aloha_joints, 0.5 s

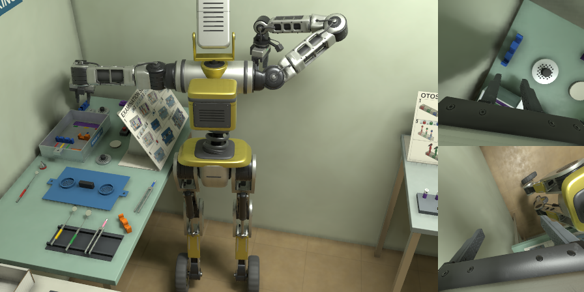R joints 149 54 -118 140 -53 81 4, 249 -180 1134, 0 0 -100, -94 34 0, 110. L joints 93 92 -114 75 -93 56 -9, 350 660 908, 18 19 -96, 10 -98 -17, 38. Torso joints 463. Base. Camera -1548 -123 2105, 79 6 -61, 6 -100 -1
[1.624, 1.600, -1.994, 1.314, -1.627, 0.983, -0.154, 0.35, 2.594, 0.938, -2.063, 2.439, -0.917, 1.420, 0.074, 1.00, 0.463, 0.000, 0.000, 0.000]

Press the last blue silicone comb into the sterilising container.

[1.539, 1.417, -2.015, 1.070, -1.460, 0.872, -0.561, 0.35, 2.594, 0.938, -2.064, 2.439, -0.917, 1.420, 0.074, 1.00, 0.463, 0.000, 0.000, 0.000]
